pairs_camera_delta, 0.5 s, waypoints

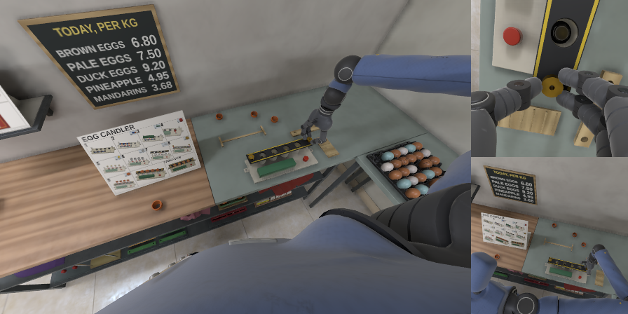R 384 -94 893, 0 55 83, -48 -73 49, 17, tips 0 -20 176, 15 20 178, -15 20 177. Base. Head -14 56. Camera 791, 0 -55 -83

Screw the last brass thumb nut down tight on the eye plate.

position x=-3 y=+1 z=+0 rotation rx=+0.1 ry=+26.8 rz=+39.9 grip=-15 thumb thumb_x=+0 thumb_y=+9 thumb_z=-3 index index_x=+0 index_y=-5 index_z=-1 middle middle_x=+0 middle_y=-9 middle_z=-3 | base forward=+0 left=+0 turn_left=+0.0
